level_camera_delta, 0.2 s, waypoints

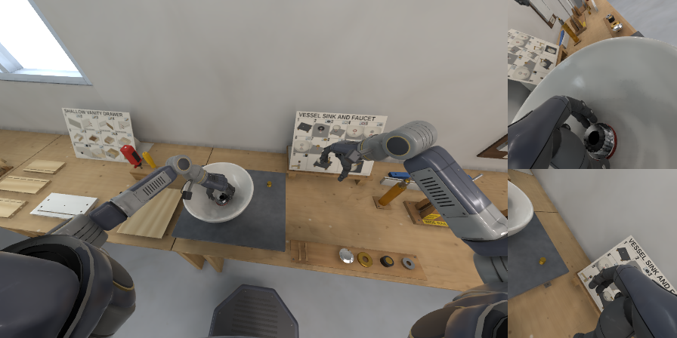R 267 436 376, 0 100 0, -36 0 93, 70, tips 15 4 125, 23 89 126, 6 89 125, -10 40 66, -21 39 60. L -140 633 383, 0 100 0, -99 0 -13, 55, tips 15 -12 124, 23 -82 126, 6 -82 126, -10 -41 64, -22 -40 57. Base. Camera 1539, 0 76 65, 100 0 0

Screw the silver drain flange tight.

R500500501500499500500t500500500i500500500m500500500r500500500l500500500 L500500500499414500499t500500500i500500500m500500500r500500501l501500501
